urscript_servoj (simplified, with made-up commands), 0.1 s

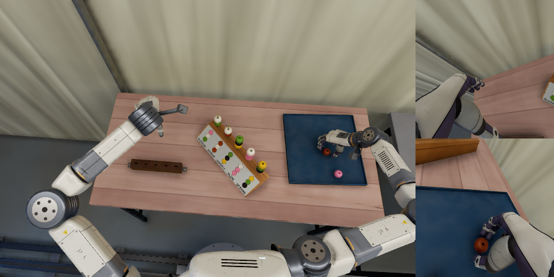R joints 66 91 -87 80 127 -53 -57, 430 -565 27, -14 6 -99, 85 52 -8, 39, tips 15 19 124, 23 73 125, 6 73 125, -10 41 66, -21 39 59. L joints 109 31 -89 93 -106 82 -116, 616 91 306, 0 0 -100, -100 0 0, 96, tips 15 12 123, 21 -106 124, 4 -106 125, -13 -107 122, -28 -104 102. Torso joints 645. Base. Camera 128 25 1151, 40 -9 -91, -25 -97 -2
right: servoj([1.1490, 1.5809, -1.5183, 1.3943, 2.2195, -0.9296, -0.9915])
right: rq_move(151)
right: set_thumb([0.015, 0.019, 0.124])
right: set_index([0.023, 0.073, 0.125])
right: set_middle([0.006, 0.073, 0.125])
right: set_ring([-0.010, 0.041, 0.066])
right: set_little([-0.021, 0.039, 0.059])
left: servoj([1.9018, 0.5353, -1.5593, 1.6280, -1.8512, 1.4389, -2.0317])
left: rq_move(0)
left: set_thumb([0.015, 0.012, 0.123])
left: set_index([0.021, -0.106, 0.124])
left: set_middle([0.004, -0.106, 0.125])
left: set_ring([-0.013, -0.107, 0.122])
left: set_little([-0.028, -0.104, 0.102])
set_torso([0.645])
set_base([0.000, 0.000, 0.0000])

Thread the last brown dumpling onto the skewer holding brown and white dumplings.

right: servoj([1.1425, 1.5768, -1.5231, 1.3921, 2.2248, -0.9187, -0.9983])
right: rq_move(170)
right: set_thumb([0.015, 0.023, 0.124])
right: set_index([0.023, 0.069, 0.125])
right: set_middle([0.006, 0.068, 0.125])
right: set_ring([-0.010, 0.040, 0.066])
set_base([0.000, 0.000, -0.0001])
